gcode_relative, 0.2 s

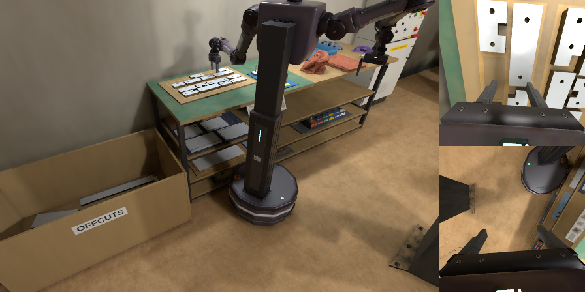R 301 -412 1092, 0 0 -100, 0 100 0, 110. L 287 655 904, 0 -1 -100, -39 -92 1, 63. Base. Camera -1300 -498 1635, 65 46 -61, 57 -82 0

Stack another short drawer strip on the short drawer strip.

T1 G91 G1 X-0.1 Y0.3 Z0.2
T2 G91 G1 X-42.5 Y18.8 Z-0.3 A0.2 B-0.1 C0.2 S63.0
